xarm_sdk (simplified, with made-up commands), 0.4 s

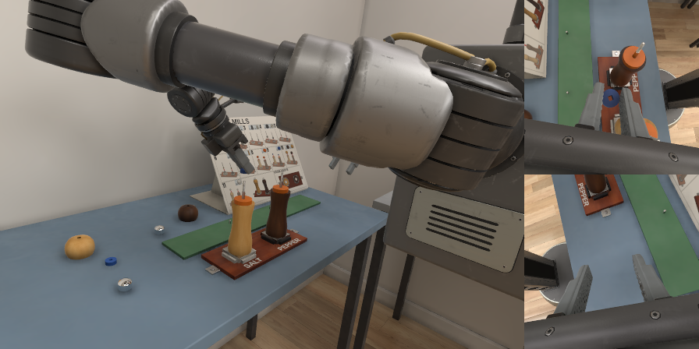R 440 -242 163, 5 64 -76, 100 -8 0, 52. L 499 101 197, -14 -63 -77, -97 22 0, 21. Camera -19 605 392, 65 -71 -28, -72 -69 9
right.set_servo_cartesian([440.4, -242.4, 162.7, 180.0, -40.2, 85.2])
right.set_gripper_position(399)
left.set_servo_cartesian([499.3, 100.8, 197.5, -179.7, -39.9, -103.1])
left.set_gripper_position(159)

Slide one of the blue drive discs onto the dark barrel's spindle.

right.set_servo_cartesian([440.5, -242.4, 162.6, 180.0, -40.3, 85.2])
left.set_servo_cartesian([467.1, 55.7, 208.5, -180.3, -39.9, -118.1])
left.set_gripper_position(83)
